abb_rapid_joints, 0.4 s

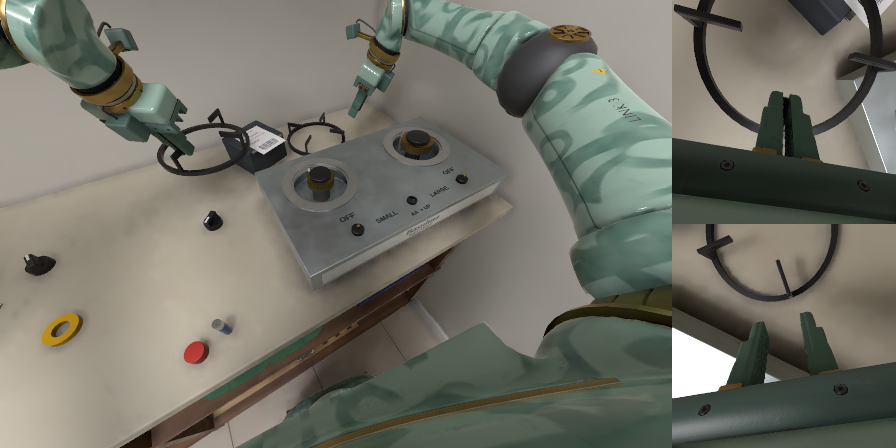R joints 110 33 -98 44 -95 88 -62, 712 -307 118, 26 28 -93, 71 -70 -1, 30. L joints 125 26 -108 85 -100 78 5, 621 96 162, 31 -18 -93, -50 -87 0, 5. Torso joints 246. Base. Camera 174 -29 411, 55 -23 -80, -38 -92 0
T_ROB_R: MoveAbsJ [109.7,32.9,-98.1,43.7,-95.2,88.4,-62.2], vmax, fine, tool0;
T_ROB_R: g_MoveTo 30.5;
T_ROB_L: MoveAbsJ [125.1,25.9,-108.1,84.8,-100.0,77.6,5.4], vmax, fine, tool0;
T_ROB_L: g_MoveTo 4.6;
Set_torso [245.5];
Set_base [0.0,0.0,0.0];

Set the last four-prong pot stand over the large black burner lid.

T_ROB_R: MoveAbsJ [109.9,33.0,-98.2,44.3,-95.3,88.3,-61.7], vmax, fine, tool0;
T_ROB_L: MoveAbsJ [125.2,26.4,-108.0,85.3,-100.1,77.3,5.6], vmax, fine, tool0;
T_ROB_L: g_MoveTo 0.4;
Set_base [13.9,-58.9,7.7];
